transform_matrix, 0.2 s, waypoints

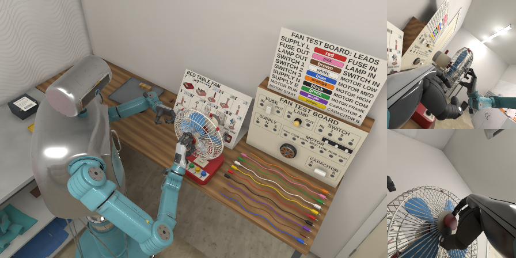R 472 15 267, 80 61 0, -15 20 97, 20, tips 17 23 106, 18 70 108, 6 45 63. L 369 184 216, -32 -94 -8, -92 33 -21, 15, tips 17 -26 106, 18 -68 108, 7 -43 74. Base. Camera 236 -894 1281, 18 68 -71, 97 -23 2
right matrix: -0.588 -0.150 0.795 0.472 0.768 0.205 0.607 0.015 -0.254 0.967 -0.005 0.267; gripper: 0.020; thumb: 0.017 0.023 0.106; index: 0.018 0.070 0.108; middle: 0.006 0.045 0.063
left matrix: -0.222 -0.921 -0.321 0.369 -0.003 0.330 -0.944 0.184 0.975 -0.209 -0.076 0.216; gripper: 0.015; thumb: 0.017 -0.026 0.106; index: 0.018 -0.068 0.108; middle: 0.007 -0.043 0.074
base: 0.000 0.000 0.000

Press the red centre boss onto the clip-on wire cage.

right matrix: -0.588 -0.150 0.795 0.474 0.768 0.206 0.607 0.016 -0.254 0.967 -0.006 0.267; gripper: 0.004; thumb: 0.018 0.036 0.101; index: 0.020 0.055 0.102; middle: 0.006 0.045 0.062
left matrix: -0.236 -0.933 -0.270 0.412 -0.023 0.283 -0.959 0.192 0.971 -0.220 -0.089 0.224; thumb: 0.017 -0.026 0.107; middle: 0.007 -0.044 0.073
